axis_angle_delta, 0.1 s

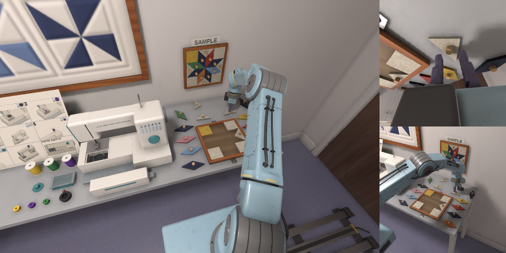R 674 -254 45, 0 1 -100, 87 -49 0, 27. Camera 16 164 717, 65 -18 -74, -27 -96 0

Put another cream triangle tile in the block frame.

position: 0.0 0.0 -0.3; rotation: -0.01 -0.88 -0.48 0.1
